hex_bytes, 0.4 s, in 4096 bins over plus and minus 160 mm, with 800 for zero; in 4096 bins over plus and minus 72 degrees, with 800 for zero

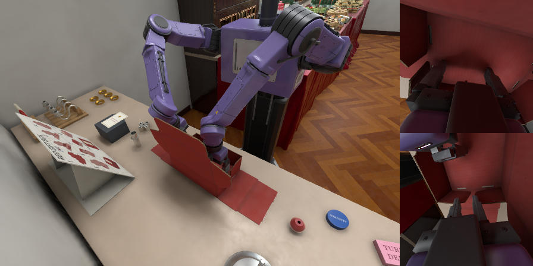R -117 534 540, 16 97 21, -62 26 -74, 29. L 7 598 452, 0 100 -1, -78 0 63, 94. Base. Camera 1393, -6 67 74, 100 9 0

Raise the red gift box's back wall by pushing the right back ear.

7FC807809789803806A967FA7EA673800800800003800800800
